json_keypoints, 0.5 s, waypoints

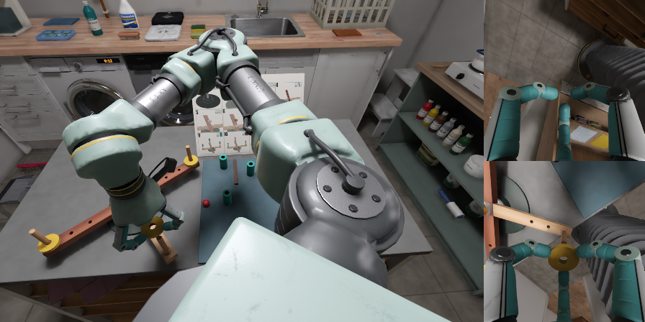R 336 -177 180, 0 0 -100, -86 52 0, 42, tips 0 -30 133, 25 13 133, -25 13 133. L 381 319 295, 0 0 -100, 3 -100 0, 22, tips 0 19 133, 17 -10 133, -16 -9 133. Base. Head -61 47. Camera 65 -69 633, 33 -59 -73, -87 -49 0
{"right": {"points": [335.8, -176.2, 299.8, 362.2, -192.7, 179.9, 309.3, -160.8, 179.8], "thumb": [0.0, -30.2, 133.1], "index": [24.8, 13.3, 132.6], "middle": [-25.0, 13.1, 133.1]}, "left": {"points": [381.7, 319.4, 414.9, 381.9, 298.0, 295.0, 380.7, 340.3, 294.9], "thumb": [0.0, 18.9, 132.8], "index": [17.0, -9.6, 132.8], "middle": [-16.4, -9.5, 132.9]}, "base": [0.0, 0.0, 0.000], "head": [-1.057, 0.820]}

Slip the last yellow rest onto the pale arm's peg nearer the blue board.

{"right": {"points": [333.7, -176.4, 238.6, 354.8, -187.4, 118.6, 314.4, -163.1, 118.6], "thumb": [0.0, -29.0, 132.9], "index": [21.1, 12.2, 131.0], "middle": [-21.9, 11.8, 131.7]}, "left": {"points": [381.6, 319.2, 414.9, 381.9, 298.0, 294.9, 380.8, 340.3, 294.9], "thumb": [0.0, 19.4, 133.1], "index": [16.9, -9.5, 132.7], "middle": [-16.3, -10.1, 133.2]}, "base": [-0.2, -0.1, 0.000]}
